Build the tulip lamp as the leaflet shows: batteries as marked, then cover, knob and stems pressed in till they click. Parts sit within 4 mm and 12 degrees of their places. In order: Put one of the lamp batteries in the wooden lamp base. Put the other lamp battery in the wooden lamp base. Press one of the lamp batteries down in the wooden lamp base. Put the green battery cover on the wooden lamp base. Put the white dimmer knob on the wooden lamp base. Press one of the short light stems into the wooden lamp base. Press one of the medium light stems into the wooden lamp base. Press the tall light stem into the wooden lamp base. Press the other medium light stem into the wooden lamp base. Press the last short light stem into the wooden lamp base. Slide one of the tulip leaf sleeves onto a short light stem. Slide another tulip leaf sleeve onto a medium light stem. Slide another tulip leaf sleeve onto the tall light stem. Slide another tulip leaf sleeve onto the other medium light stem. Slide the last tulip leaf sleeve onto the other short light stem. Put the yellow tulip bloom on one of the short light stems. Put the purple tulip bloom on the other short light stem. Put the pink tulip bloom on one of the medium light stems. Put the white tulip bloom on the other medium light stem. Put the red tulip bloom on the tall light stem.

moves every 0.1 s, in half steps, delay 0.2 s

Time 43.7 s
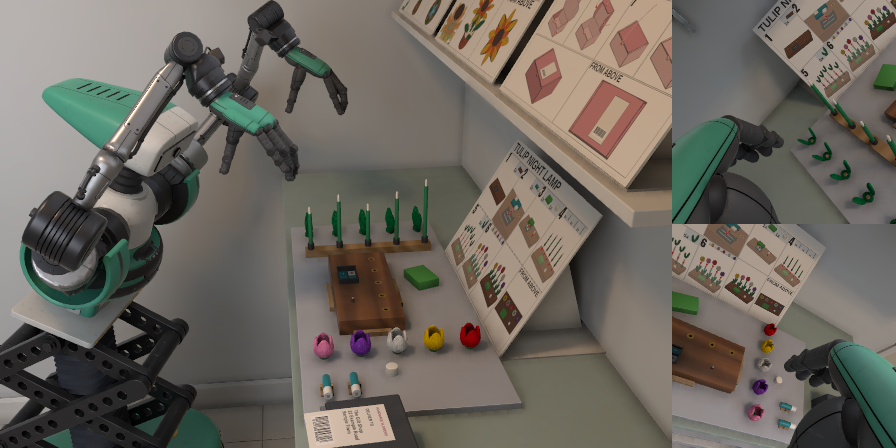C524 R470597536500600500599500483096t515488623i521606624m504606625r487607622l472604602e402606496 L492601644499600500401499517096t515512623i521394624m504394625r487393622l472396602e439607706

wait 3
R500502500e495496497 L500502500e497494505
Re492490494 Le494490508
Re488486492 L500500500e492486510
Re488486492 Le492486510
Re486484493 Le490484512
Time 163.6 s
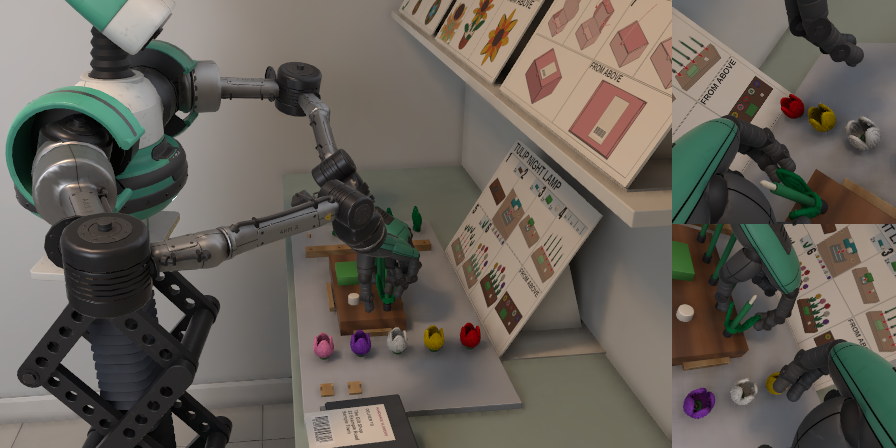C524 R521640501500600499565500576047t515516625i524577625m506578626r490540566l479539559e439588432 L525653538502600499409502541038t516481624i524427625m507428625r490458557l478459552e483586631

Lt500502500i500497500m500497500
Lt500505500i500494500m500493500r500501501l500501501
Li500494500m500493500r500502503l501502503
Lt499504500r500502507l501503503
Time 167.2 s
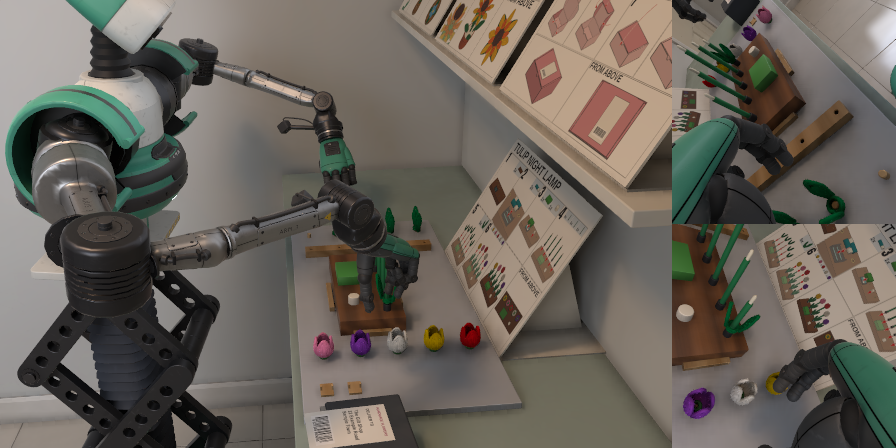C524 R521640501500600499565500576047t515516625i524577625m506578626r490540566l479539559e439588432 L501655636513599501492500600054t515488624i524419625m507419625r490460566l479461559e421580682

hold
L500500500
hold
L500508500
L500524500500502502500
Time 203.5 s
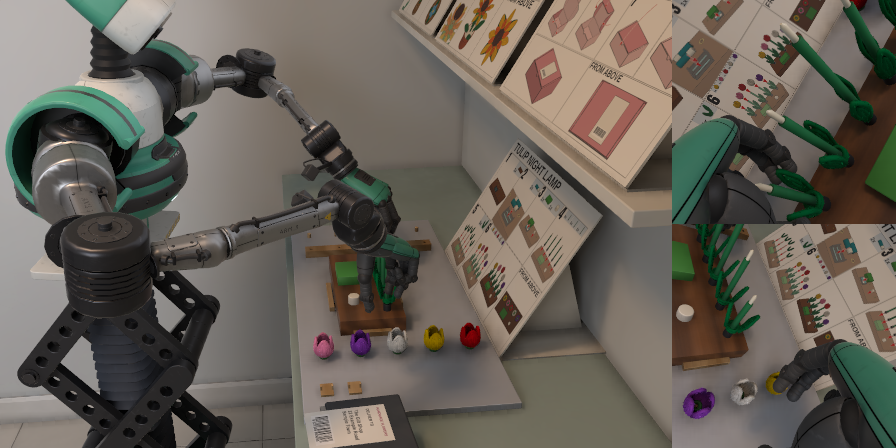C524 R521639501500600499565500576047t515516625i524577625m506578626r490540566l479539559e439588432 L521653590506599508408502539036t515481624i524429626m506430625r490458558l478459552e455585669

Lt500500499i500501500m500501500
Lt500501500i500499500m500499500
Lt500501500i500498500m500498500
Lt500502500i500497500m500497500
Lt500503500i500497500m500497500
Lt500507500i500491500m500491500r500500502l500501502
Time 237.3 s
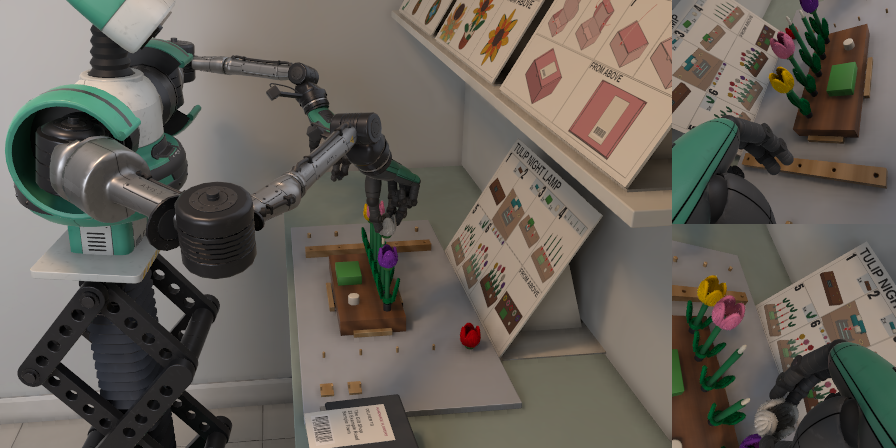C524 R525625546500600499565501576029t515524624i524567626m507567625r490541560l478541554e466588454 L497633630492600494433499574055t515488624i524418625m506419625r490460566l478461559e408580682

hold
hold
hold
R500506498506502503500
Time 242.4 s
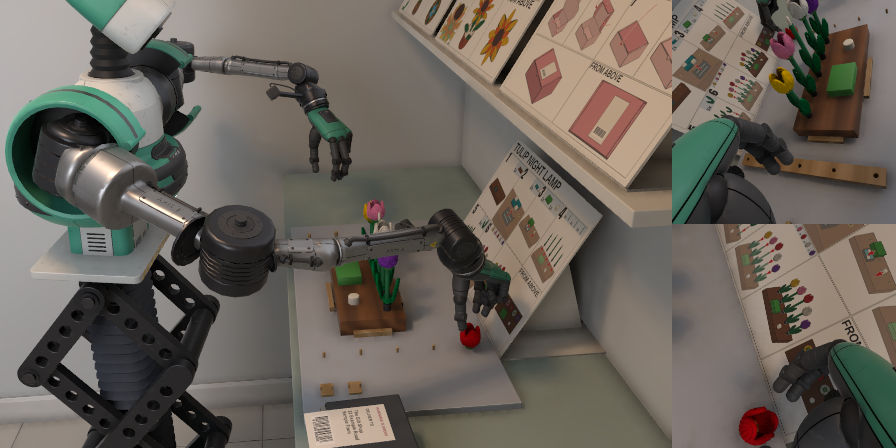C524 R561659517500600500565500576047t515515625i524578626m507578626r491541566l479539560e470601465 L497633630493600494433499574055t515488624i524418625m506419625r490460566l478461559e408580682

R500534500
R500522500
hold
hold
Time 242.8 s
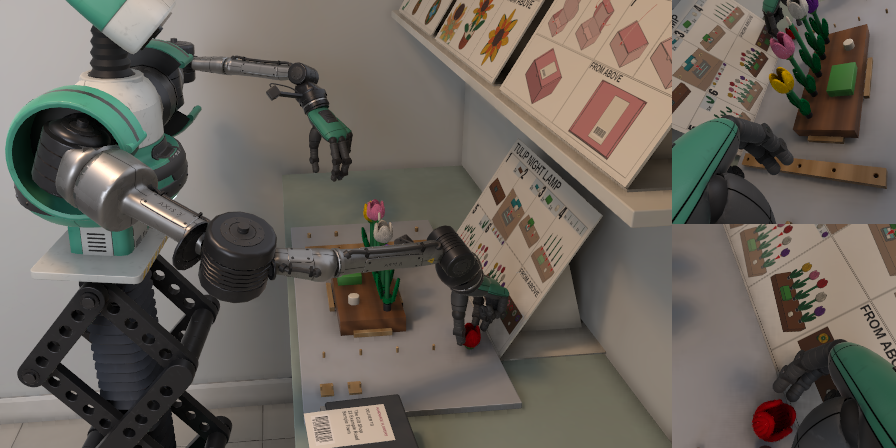C524 R560667517500600499566500575047t515515625i524578626m507578626r491541566l479539560e470604467 L497633630492600494433499574055t515488624i524418625m506419625r490460566l478461559e408580682

hold
Rt500506500i500493500m500494500
hold
Rt500505500i500493500m500494500
Rt500505500i500493500m500494500
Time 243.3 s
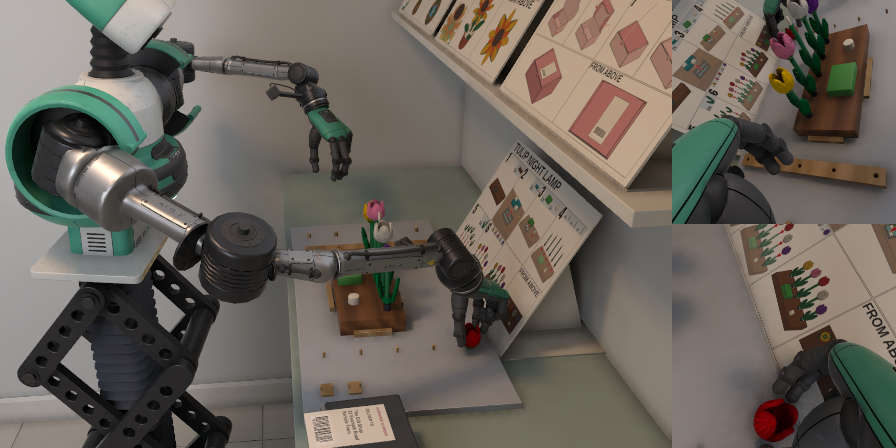C524 R560667517500600500566500575041t515518625i524574626m507574626r491541566l479539560e470604467 L497633630493600494433499574055t515488624i524418625m506419625r490460566l478461559e408580682

Rt500505500i500493500m500494500
Rt500505500i500493500m500494500
Rt500500499i499498499m500494499
Rt501506499i499496499m500498499r500500499l500500499
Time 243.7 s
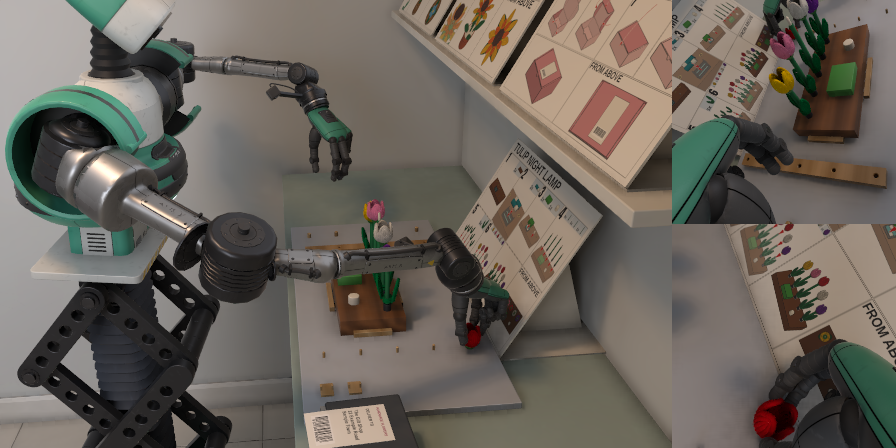C524 R561667517500600500566500575029t515522625i525566626m507567626r491541566l479539560e470604467 L497633630493600494433499574055t515488624i524418625m506419625r490460566l478461559e408580682

Rt501509498r500500497l500500497
Rt501508499
R498488500i499496499r499500497l500500497
R498468500r499500497l500501498
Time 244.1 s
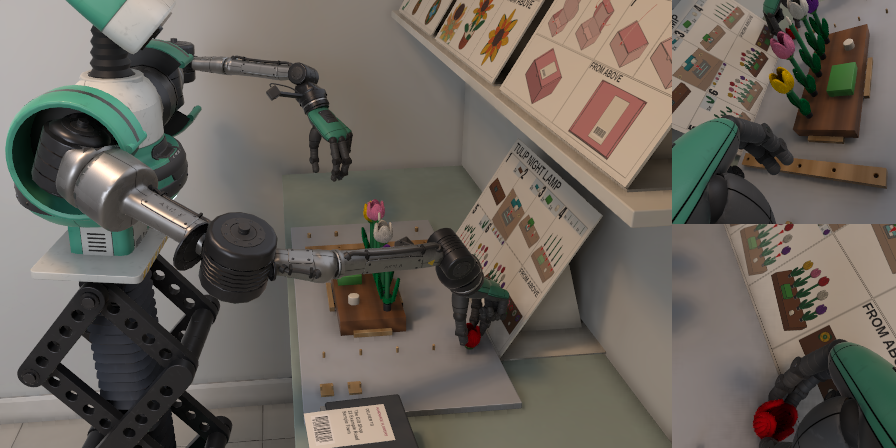C524 R561667517500600500566500575029t515523625i524566626m507566626r491541564l479539558e470604467 L497633630492600494433499574055t515488624i524418625m506419625r490460566l478461559e408580682

R500438500t500506499r500501498
R500414500
R500398500e504454480
R500388500e506448482
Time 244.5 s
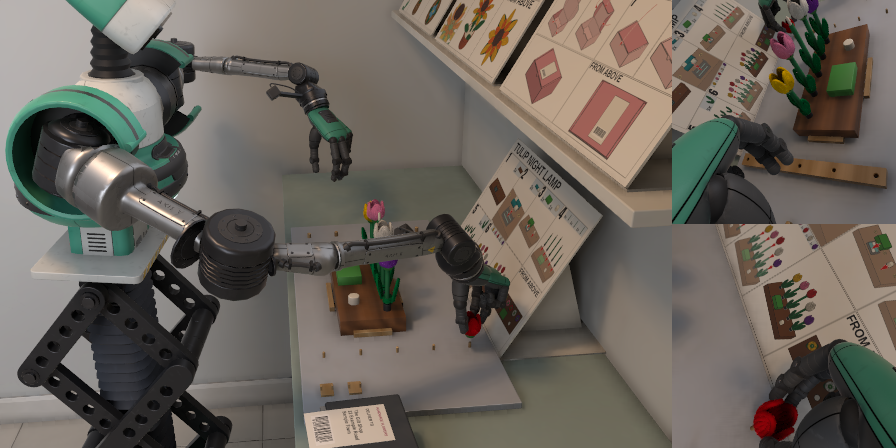C524 R560659517500600500566500575029t515523625i524566626m507567626r490541561l478540555e470602465 L497633630492600494433499574055t515488624i524418625m506419625r490460566l478461559e408580682

R500384500
R498382502
R486394517
R468412541500498500500
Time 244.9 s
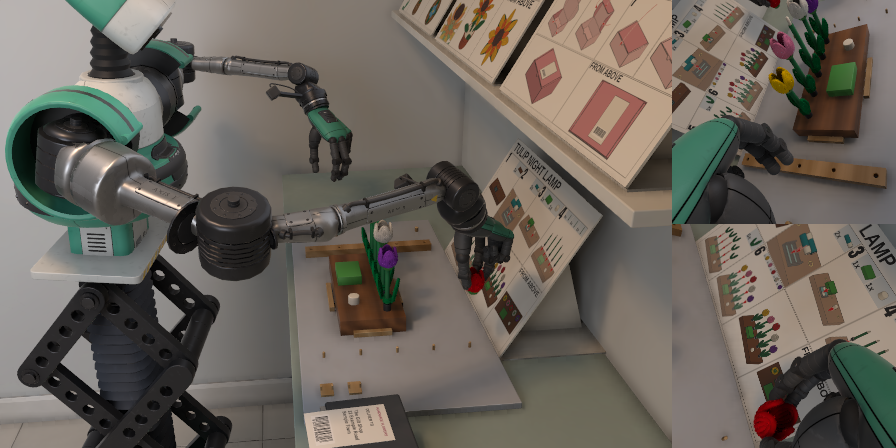C524 R560637517501600500566500575029t514523625i524566626m507567626r490541561l479540555e471593462 L497633630492600494433499574055t515488624i524418625m506419625r490460566l478461559e408580682

R447442567
R434470584t501507499i500495499m499497499r500500499l500500499e499484494
R427490591e500490498
R427496593e504494504
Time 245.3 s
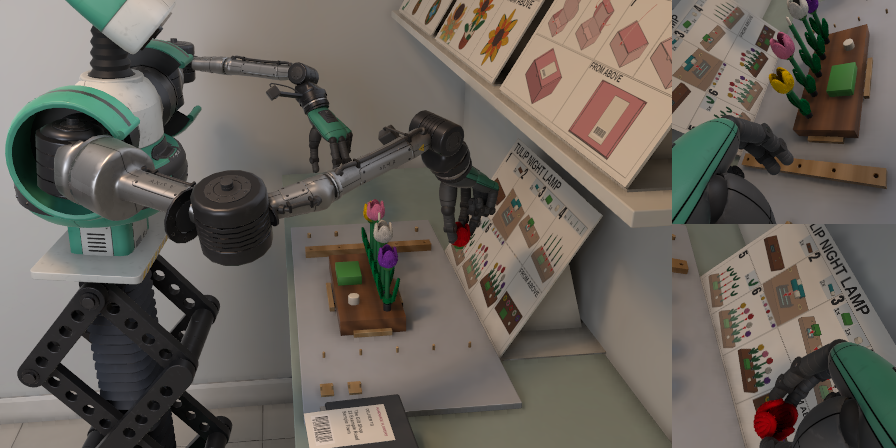C524 R551621528501600499566500576029t514523625i524566626m506567626r490541561l478540555e471586460 L497633630492600494433499574055t515488624i524418625m506419625r490460566l478461559e408580682

R427496593m500498499e509496513
R429494594e512494519
R429494592
R431494586502498502500
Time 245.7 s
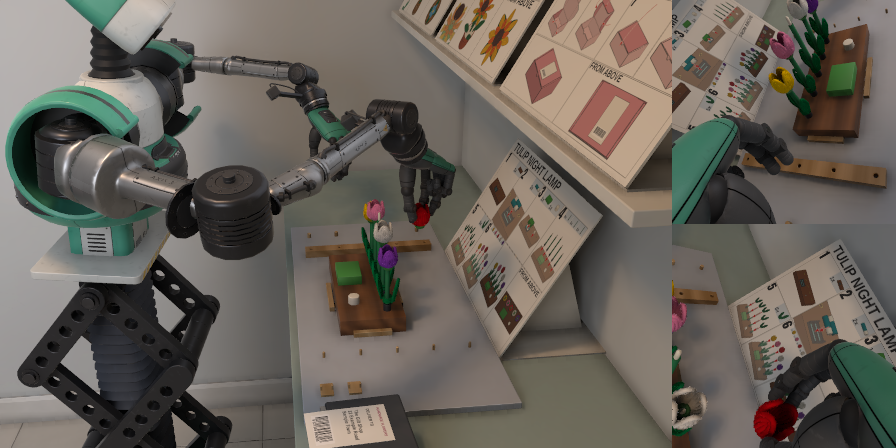C524 R537620547501600499566500576028t514523625i525566626m506566625r490541560l478540555e472584462 L497633630492600494433499574055t515488624i524418625m506419625r490460566l478461559e408580682

R441496573
R459498552
R475498532
hold
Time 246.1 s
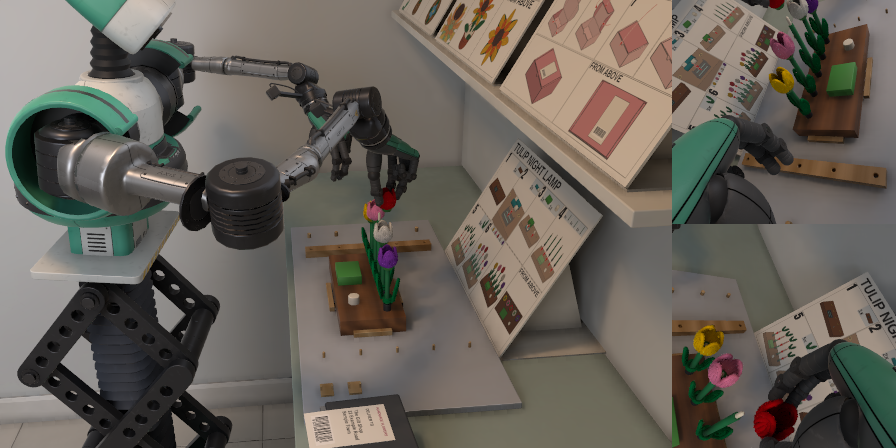C524 R526619561500600500565500576028t514523625i525566626m506566625r490541560l478540555e474584466 L497633630493600494433499574055t515488624i524418625m506419625r490460566l478461559e408580682

hold
hold
hold
R500508500500504496500
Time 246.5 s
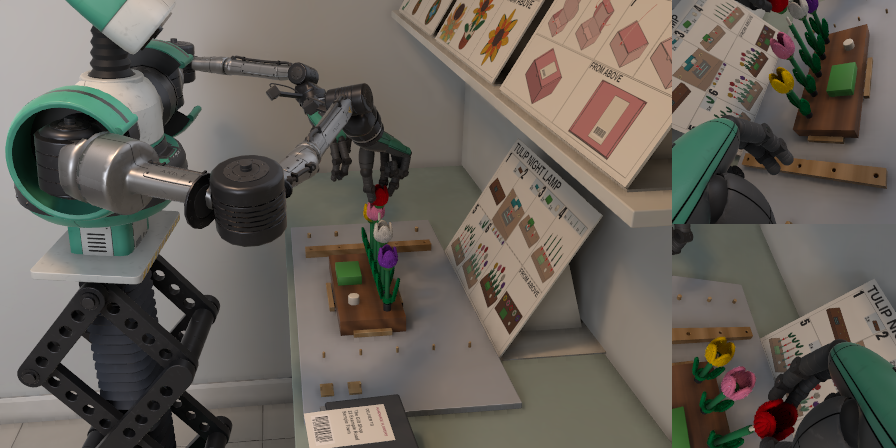C524 R524619564500600500565500576028t514523625i525566626m506566625r490541560l478540555e475584468 L497633630493600494433499574055t515488624i524418625m506419625r490460566l478461559e408580682

R500514500501508494500
R500520500
R500522500
R500526500
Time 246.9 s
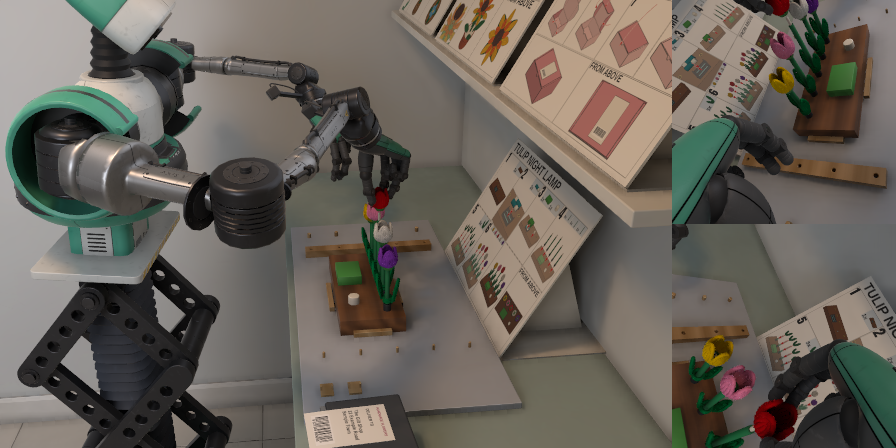C524 R524621564503600501567498574028t514523625i525566626m506566625r490541560l478540555e475585468 L497633630493600494433499574055t515488624i524418625m506419625r490460566l478461559e408580682

R500522500
R500514500
hold
hold
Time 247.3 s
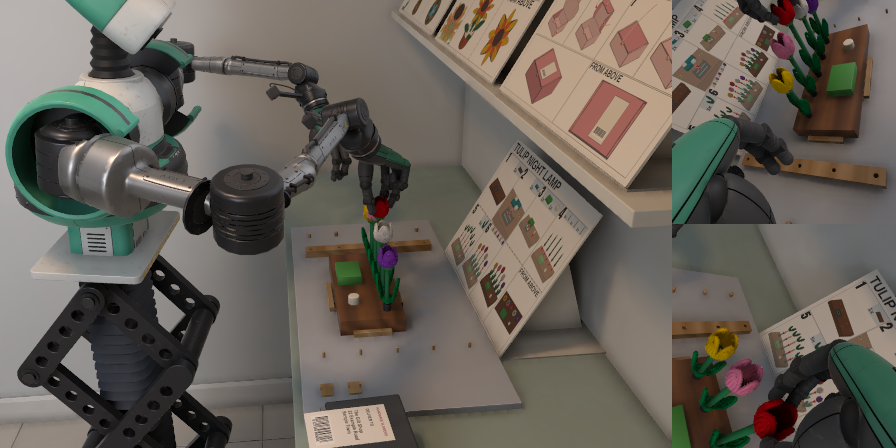C524 R524626564502600500568498574028t514523625i525566626m506566625r490541560l478540555e475587468 L497633630493600494433499574055t515488624i524418625m506419625r490460566l478461559e408580682

hold
Rt501503500i499497500m500499500
Rt500499500i500499500m500499500
Ri500501500m500501500
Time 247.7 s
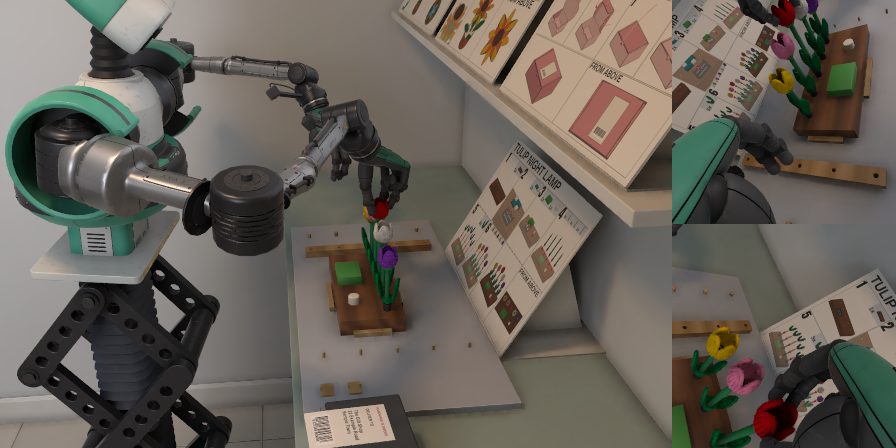C524 R524626564503600500567498574028t514523625i525566626m506566625r490541560l478540555e475587468 L497633630493600494433499574055t515488624i524418625m506419625r490460566l478461559e408580682

Rt500499500i500502500m500502500
Rt500498500i500503500m500503500
Rt500497500i500503500m500503500
Rt500493500i500511499m500508500r500500502l500500502
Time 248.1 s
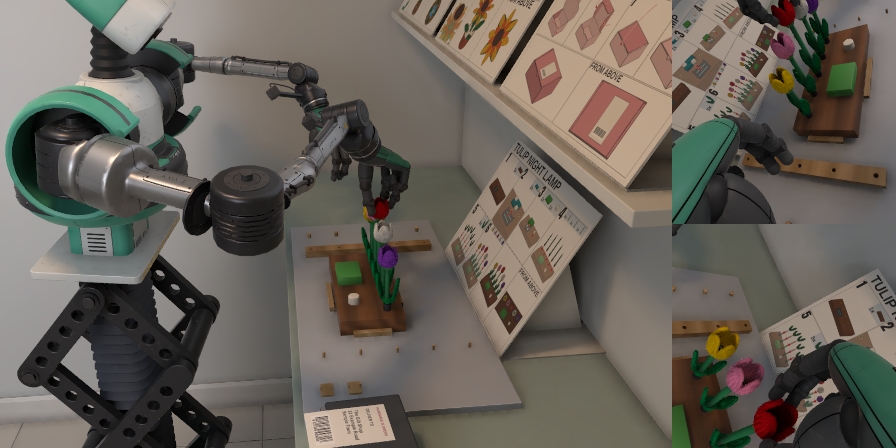C524 R524626564503600500568498574033t514520625i525568626m506568626r490541560l478540555e475587468 L497633630493600494433499574055t515488624i524418625m506419625r490460566l478461559e408580682

Rt501493500i499511499m500510500
Rt501496500
Rr500500502l500500502
Rt500501500
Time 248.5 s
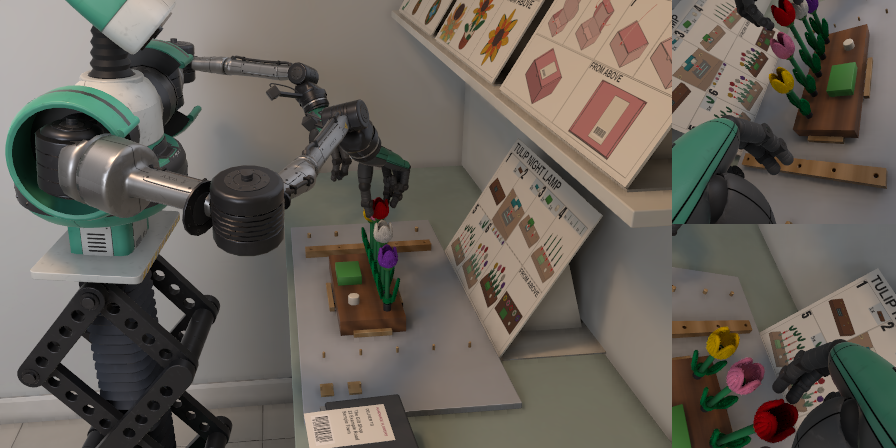C524 R524626564503600500568498574049t515514625i524578626m506577626r490541562l478540556e475587468 L497633630493600494433499574055t515488624i524418625m506419625r490460566l478461559e408580682

Rr500500502
R498488498i500499500r500500502l500500501
R498468498
R488456483500504500500r500499501l501499501e494474483
R464460456500508500500l501499501
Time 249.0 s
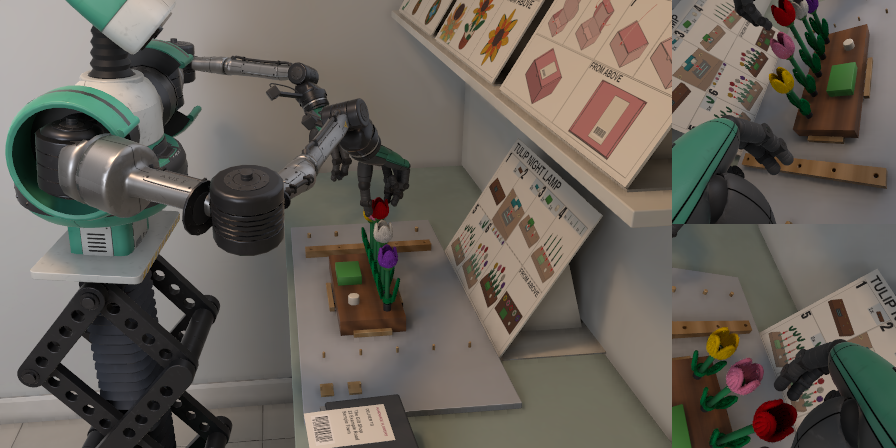C524 R524625564503600500568498574050t515514625i524579625m506579626r490541565l478540558e475587467 L497633630492600494433499574055t515488624i524418625m506419625r490460566l478461559e408580682

R444472430500512502500
R433484419500514502500
R432488415500516502500
R432490415500516502500
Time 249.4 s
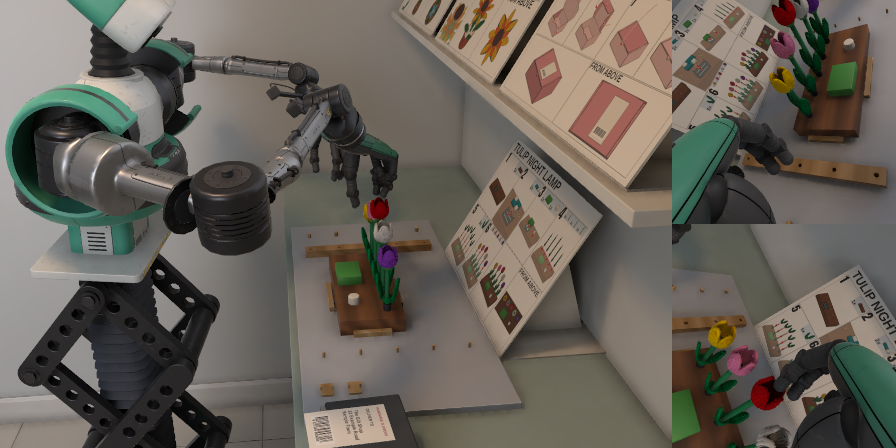C524 R516618554502600501572498570050t515514625i524579626m506579626r490540566l479539559e471583460 L497633630493600494433499574055t515488624i524418625m506419625r490460566l478461559e408580682

R434490417500516504500
R435492423498514504500
R446492437498512504500e437486448
R460494452498508504500e451484465
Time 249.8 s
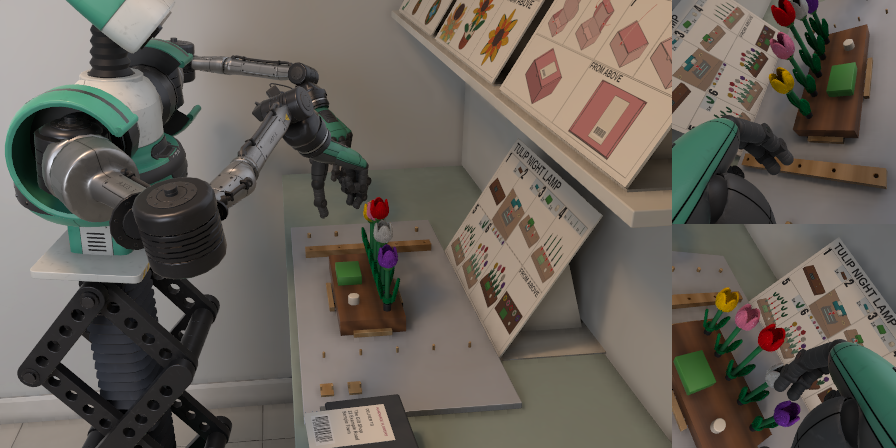C524 R503615538502600501579498561050t515514625i524579626m506579626r491540566l479539559e458583444 L497633630492600494433499574055t515488624i524418625m506419625r490460566l478461559e408580682

R479496472500506504500
R491498489
hold
hold
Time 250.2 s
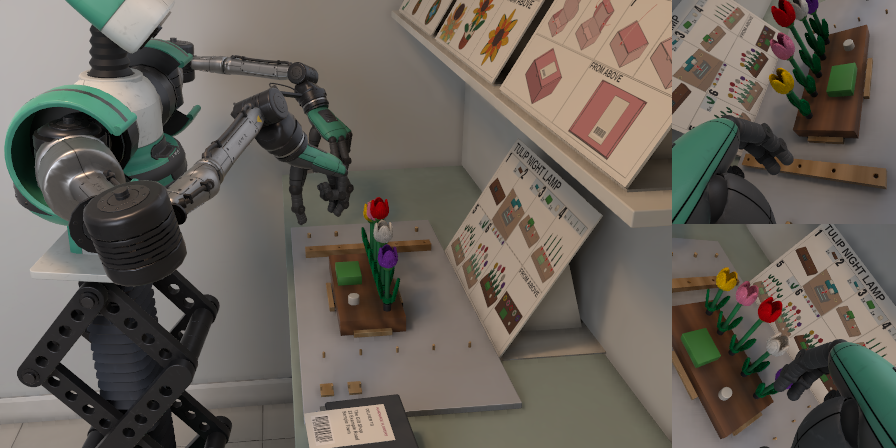C524 R496614529501600500583499556050t515514625i524579626m506579626r491540566l479539559e447580436 L497632630493600494433499574055t515488624i524418625m506419625r490460566l478461559e408580682

hold
hold
hold
hold
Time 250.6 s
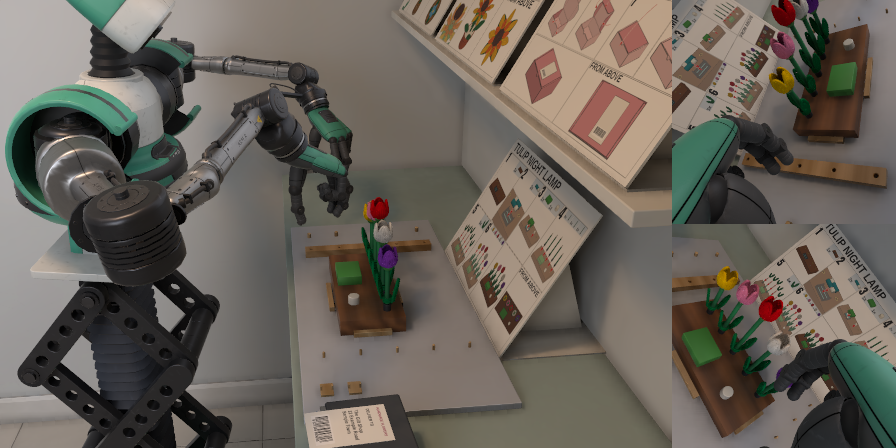C524 R496615529500600500583500556050t515514625i524579626m506579626r491540566l479539559e447580436 L497633630493600494433499574055t515488624i524418625m506419625r490460566l478461559e408580682

hold
hold
hold
hold
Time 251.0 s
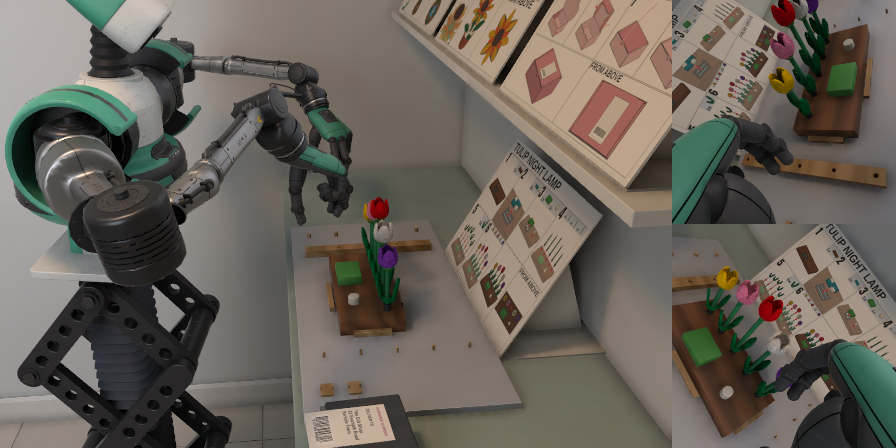C524 R496615529500600500583500556050t515514625i524579626m506579626r491540566l479539559e447580436 L497633630493600494433499574055t515488624i524418625m506419625r490460566l478461559e408580682

hold
hold
hold
hold
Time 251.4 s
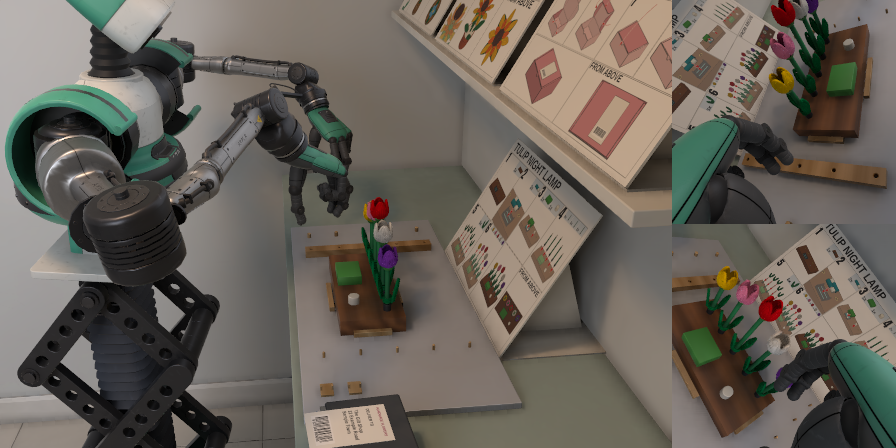C524 R496615529500600500583500556050t515514625i524579626m506579626r491540566l479539559e447580436 L497633630493600494433499574055t515488624i524418625m506419625r490460566l478461559e408580682

done
